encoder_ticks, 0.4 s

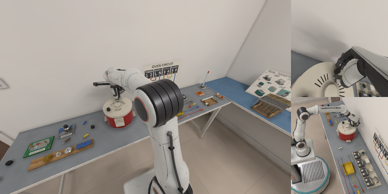R joints -11 14 94 -33 46 24, 710 96 175, -1 1 -100, 98 -21 -1, 32, tips 21 40 176, 34 93 178, 9 93 178, -14 57 94, -30 55 84. Torso joints 384. Camera 22 124 682, 73 -30 -61, -38 -92 0
1922,2208,3115,1670,2577,2318,32,21,40,176,34,93,178,9,93,178,-14,57,94,-30,55,84,384

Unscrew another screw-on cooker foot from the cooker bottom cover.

1843,2289,3004,1391,2878,2693,32,21,40,176,34,94,178,9,93,178,-14,57,93,-30,55,84,384
